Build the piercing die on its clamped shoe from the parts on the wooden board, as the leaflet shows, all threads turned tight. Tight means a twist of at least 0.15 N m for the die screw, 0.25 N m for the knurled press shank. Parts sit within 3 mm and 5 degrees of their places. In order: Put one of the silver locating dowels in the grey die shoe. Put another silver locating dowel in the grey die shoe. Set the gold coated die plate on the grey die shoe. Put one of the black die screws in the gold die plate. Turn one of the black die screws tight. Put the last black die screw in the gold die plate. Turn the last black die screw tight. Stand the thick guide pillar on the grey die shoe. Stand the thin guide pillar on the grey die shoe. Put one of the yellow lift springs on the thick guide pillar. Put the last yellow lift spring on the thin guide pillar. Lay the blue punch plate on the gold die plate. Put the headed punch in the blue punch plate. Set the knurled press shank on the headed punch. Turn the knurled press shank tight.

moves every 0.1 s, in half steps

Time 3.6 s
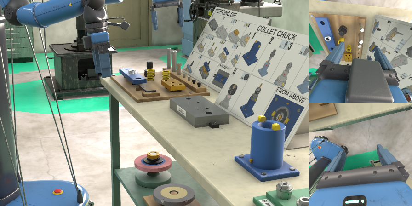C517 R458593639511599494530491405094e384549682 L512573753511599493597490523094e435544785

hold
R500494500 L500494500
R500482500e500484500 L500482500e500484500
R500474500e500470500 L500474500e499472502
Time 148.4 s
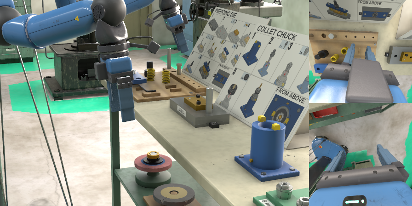C517 R480588522511599495530491405094e406544565 L523586706532594507522500402034e428551687

L481502607500476500500
L482500605500476500500
L482500605502476501500
L481500604502476501500
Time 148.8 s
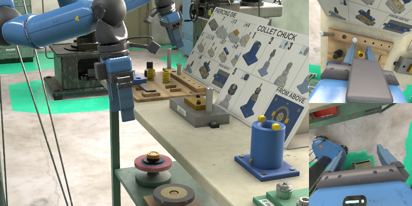C517 R480588522511599495530491405094e406544565 L519586730530595512539500408034e430551692

L481502604500476500500
L482502598501476498500
L483504589503480499500
L487506572502484501500
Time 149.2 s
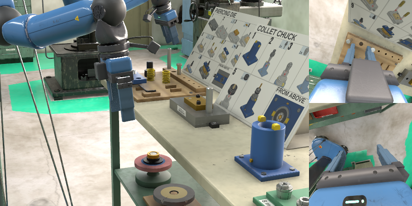C517 R480588522511599494530491405094e406544565 L515587752528594518554500416034e434549698

L490508556502486501500
L494510534
L495510518500496500500
L497506508
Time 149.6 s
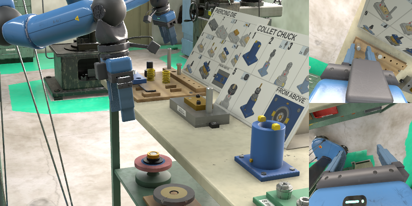C517 R480588522511599494530491405094e406544565 L514590760526594520560500420034e435548701

hold
hold
hold
hold
L500516500
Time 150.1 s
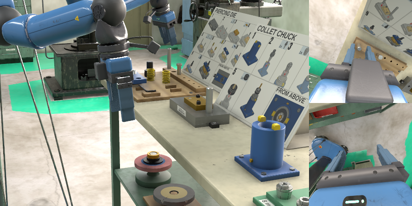C517 R480588522511599494530491405094e406544565 L514590761526594520560500420034e435548701

L498536499500498500500
L498544499
L500542500
L500532500
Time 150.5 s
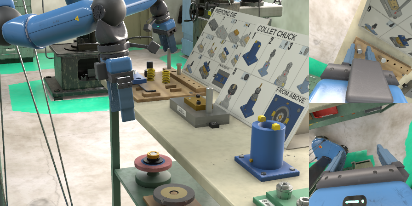C517 R480588522511599494530491405094e406544565 L514599761526594520561500421034e435548701

L498522499
hold
hold
hold
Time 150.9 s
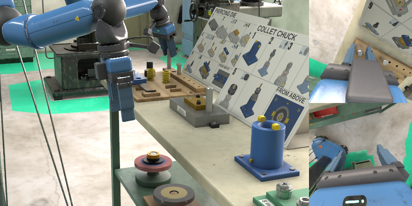C517 R480588522511599494530491405094e406544565 L514601760526594520561500421034e434549701

L500500500500500500466
hold
hold
hold
hold
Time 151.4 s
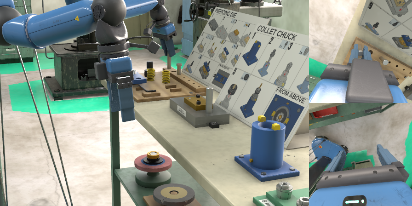C517 R480588522511599494530491405094e406544565 L514602760526594520561500421015e434549701

hold
hold
hold
L500480500
L500462500
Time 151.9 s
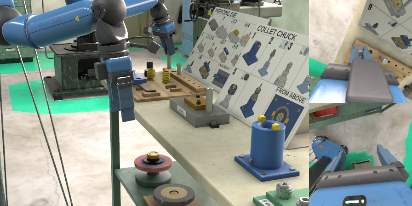C517 R480588522511599494530491405094e406544565 L514599760526594520561500421015e434549701

L500448493500502500500
L500440481500504500500
L504442453500512500500
L510450426500520500500
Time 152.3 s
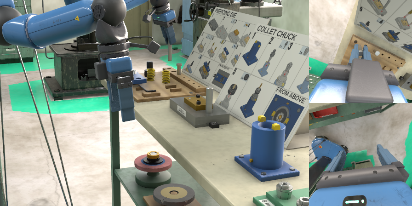C517 R480587522511599494530491405094e406544565 L514587753527594518555500417015e434549699

L513464406500524500500
L514478397500524500500
L513492394500526500500
L513500394498526499500
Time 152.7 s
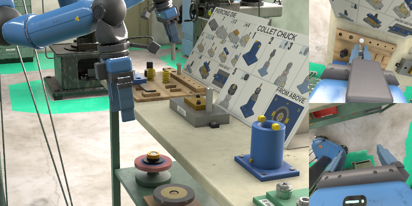C517 R480588522511599494530491405094e406544565 L517583731530594514539501408015e430551692

L513504394498526499500
L513506394499526502500
L513510394499526502500
L513512394498526499500
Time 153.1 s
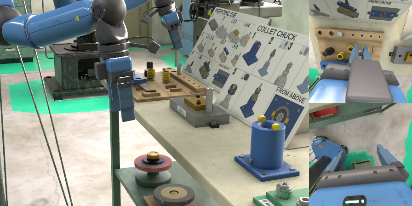C517 R480588522511599494530491405094e406544565 L520585707532595507520501402015e426551688

L513512394498528499500
L512510396498528499500
L511512395500526500500
L511512395500526500500
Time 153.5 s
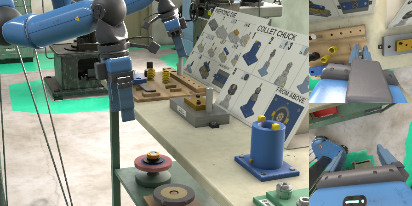C517 R480588522511599494530491405094e406544565 L522588684533595501499501400015e425552685

L512512396498526499500
L513512399498524499500
L511510405499524502500
L510508414500522500500
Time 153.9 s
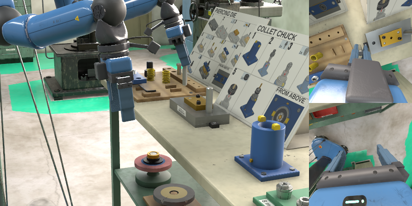C517 R480588522511599494530491405094e406544565 L525590662532595494481501402015e429551682

L509510427498518499500
L507510438498516499500
L505510451500512500500
L503510462500510500500
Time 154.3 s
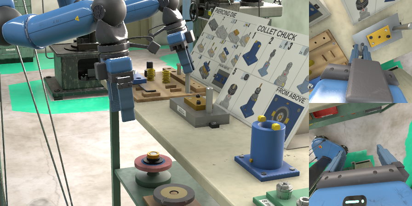C517 R480588522511599494530491405094e406544565 L526593649531595491471501404015e432550679

L502508475
L501508487500504500500
L502504494
hold
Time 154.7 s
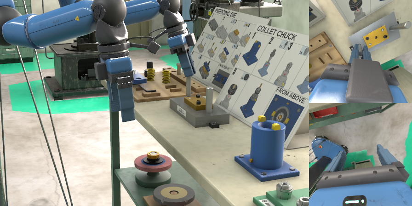C517 R480588522511599494530491405094e406544565 L527595646531595490468501405015e433550678

hold
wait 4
L497504501497500501500
L496506502
L499506502
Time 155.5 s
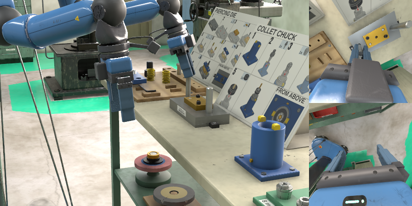C517 R480588522511599494530491405094e406544565 L526596647531595489468499405015e433550678

L500504500
L500504500
L500504500
L500506500
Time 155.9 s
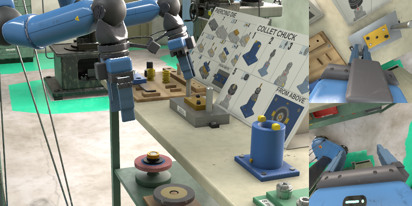C517 R480588522511599494530491405094e406544565 L526597647531594489468499405015e433550678

L500508500
L500516500
L497524501
L497520501
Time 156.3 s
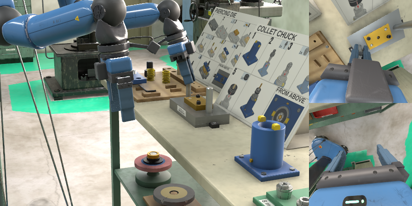C517 R480588522511599494530491405094e406544565 L526601647531594489468499405015e432550678

L500512500
hold
hold
hold
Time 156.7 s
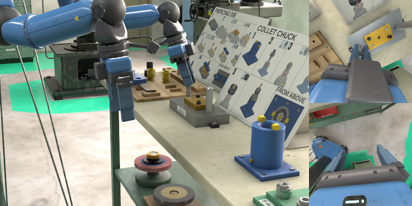C517 R480587522511599494530491405094e406544565 L526602647531594489468500405015e432550678

L500504500499500502511
hold
hold
L500500500
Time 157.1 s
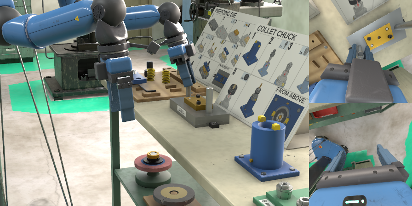C517 R480588522511599494530491405094e406544565 L527603647530595489468499405026e433550678

hold
hold
hold
hold
L500476500
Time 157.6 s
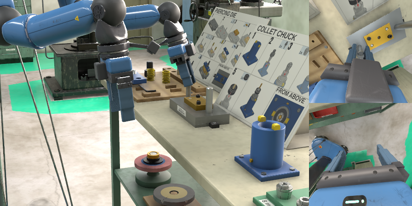C517 R480588522511599494530491405094e406544565 L526602647530595489468499405026e433550678

L500450504
L495438523500494500500
L487444549502486501522
L481466578502478501500
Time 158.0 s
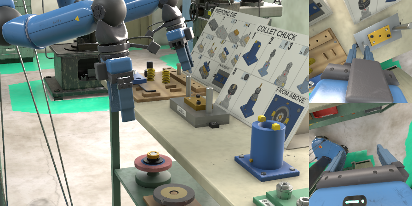C517 R480588522511599495530491405094e406544565 L525590654531595491475499403026e432551679

L477492599500474500500
L474510607502472501500
L474518607501472503500
L474522607501472503500
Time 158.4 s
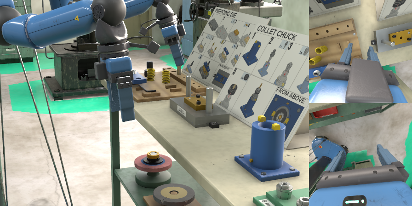C517 R480587522511599494530491405094e406544565 L519592678531595498496499400048e424552684

L474524607502472501500
L475524605502470501500
L475524605502470501500
L475526601502474501500
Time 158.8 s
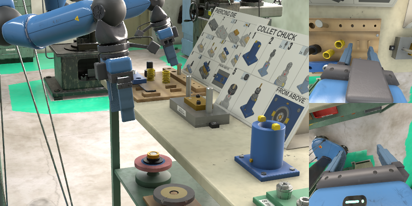C517 R480588522511599495530491405094e406544565 L514597701530595505517499402048e418552685

L476526592502476501500
L481524578502480501500
L485522560502484501500
L492520538503490499500
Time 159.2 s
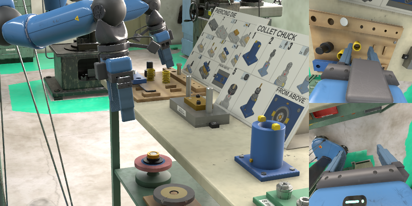C517 R480588522511599494530491405094e406544565 L510603716528596509531500405048e418552686

L497516519503494499500
L497508508
hold
L499500502500500500500
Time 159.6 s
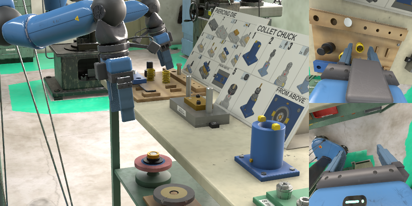C517 R480588522511599494530491405094e406544565 L510604718528595510532501405048e418552686

hold
hold
hold
L501514498
L503528499498500499500
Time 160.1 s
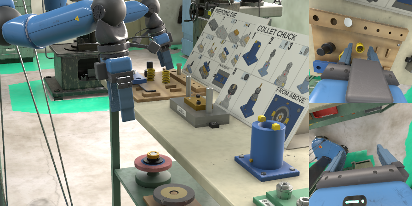C517 R480588522511599494530491405094e406544565 L510606718528595510532500405048e418552686

L502534501
L499532502
L500524500
L500514500
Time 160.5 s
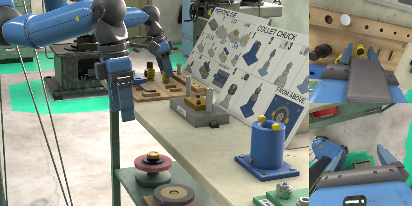C517 R480588522511599494530491405094e406544565 L510612718529595509532500405048e418552686

L498506499
hold
L500500500
L500500500500500500460
L500500500500500500460
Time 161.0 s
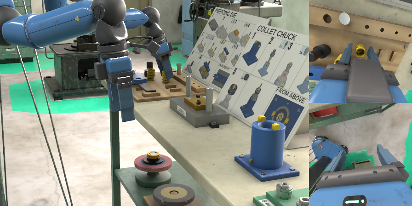C517 R480588522511599494530491405094e406544565 L510613718529595509532500405048e418552686

L500498500500500500460
L500498500500500500460
L500500500500500500468
hold
hold
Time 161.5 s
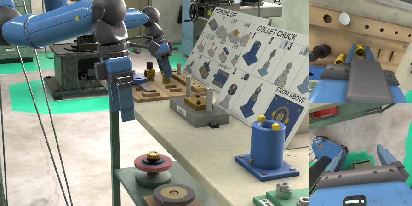C517 R480588522511599494530491405094e406544565 L510613718528595510532500405029e418552686

hold
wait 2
L501476498
L504452491500502500500
L510436466499508502500
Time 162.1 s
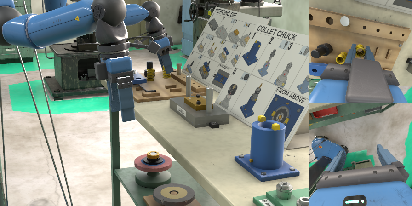C517 R480588522511599494530491405094e406544565 L511606716528595509531500405029e418552686

L516430441500516500500
L522438421500522500500
L526452408500524500500
L529462400500526500500
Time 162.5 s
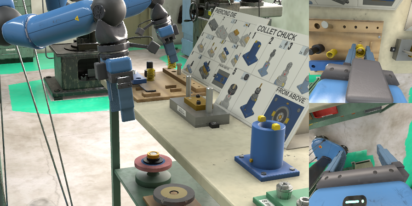C517 R480588522511599494530491405094e406544565 L516594698530595505515500401029e420552686

L528470397499528502500
L528476397497528501500
L529480395498528499500
L529482395500528500500
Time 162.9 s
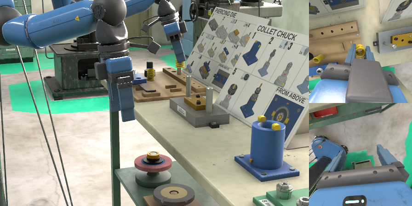C517 R480588522511599494530491405094e406544565 L522589675530595499494500400029e426552684

L528484394500528500500
L528486394498528499500
L529486395498528499500
L529486395500528500500
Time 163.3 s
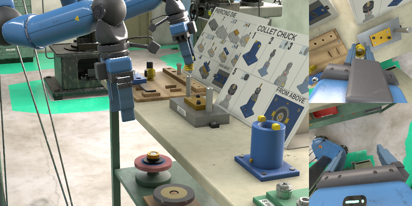C517 R480588522511599494530491405094e406544565 L528586652529595492473500404029e435550679

L529486395500528500500
L528486394498528499500
L526486398497526501500
L525490406499526502500
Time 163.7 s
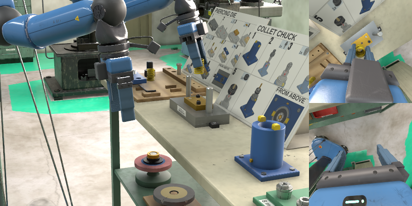C517 R480588522511599494530491405094e406544565 L534583629526596486454500411029e446545670

L524494415500524500500
L521498428498520499500
L515502440498516499500
L511506453498512499500
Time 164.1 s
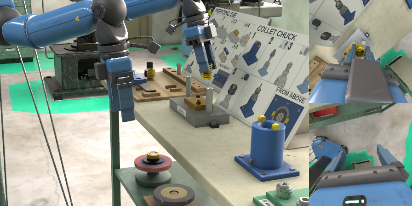C517 R480588522511599494530491405094e406544565 L538584613524596483442500419029e454540662

L508510465500508500500
L504514479500506500500
L502514489
hold
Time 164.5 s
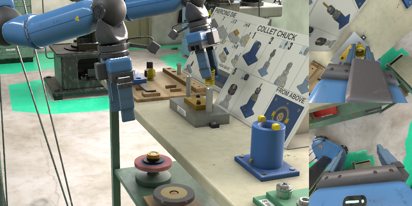C517 R480588522511599494530491405094e406544565 L539587609523596482439500421029e456538660

L500502500
hold
hold
hold
L501500503499500497500
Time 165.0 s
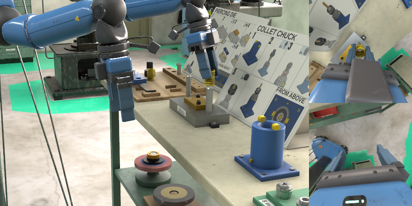C517 R480588522511599494530491405094e406544565 L539587609524595482439500421029e456538660

L501504503
L502506501
L500508500
L500508500
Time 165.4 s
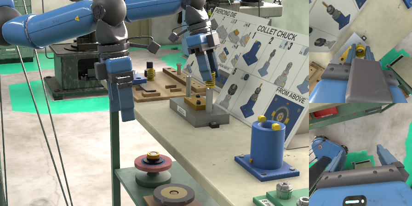C517 R480588522511599494530491405094e406544565 L539589609525595482439500421029e456538660

L500512500
L500518500
L499526502
L499530502
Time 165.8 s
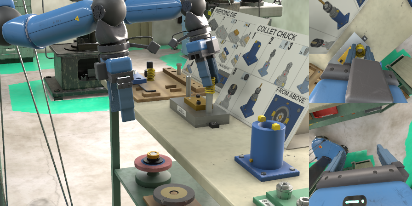C517 R480588522511599494530491405094e406544565 L539594609524595482439500421029e456538660

L499530502
L500530500
L500530500
L498530499
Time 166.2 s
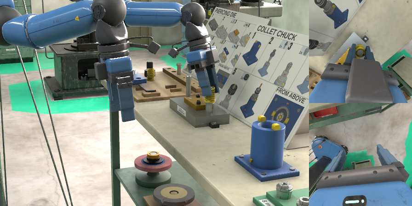C517 R480588522511599494530491405094e406544565 L539601609524595482439500421029e456538660

L498530499
L500530500
L499528502
L499520502
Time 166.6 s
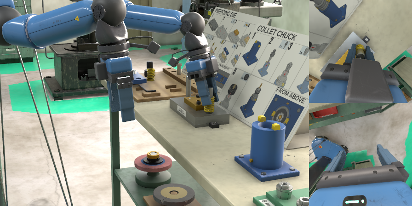C517 R480588522511599494530491405094e406544565 L539608609524595482439500421029e456538660

L500510500
hold
hold
L500500500500500500511
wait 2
